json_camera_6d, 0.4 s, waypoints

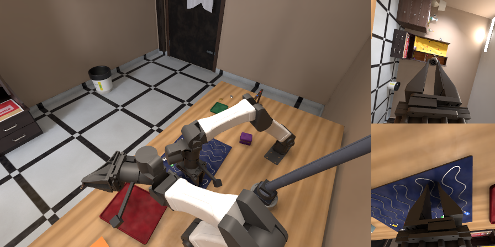R 54 238 791, -1 73 69, -66 51 -55, 21. L -274 164 546, -99 -8 10, -1 -72 -69, 18. Camera 737, 2 -73 -68
{"right": {"position": [0.054, 0.238, 0.791], "rotation": [0.755, 0.455, -0.472, -0.656, 0.514, -0.553], "gripper": 0.021}, "left": {"position": [-0.274, 0.164, 0.546], "rotation": [-0.122, 0.688, -0.715, -0.011, -0.721, -0.693], "gripper": 0.018}}

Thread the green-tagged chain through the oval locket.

{"right": {"position": [0.052, 0.240, 0.791], "rotation": [0.755, 0.459, -0.468, -0.655, 0.507, -0.560], "gripper": 0.021}, "left": {"position": [-0.274, 0.164, 0.546], "rotation": [-0.122, 0.689, -0.715, -0.011, -0.721, -0.693], "gripper": 0.016}}
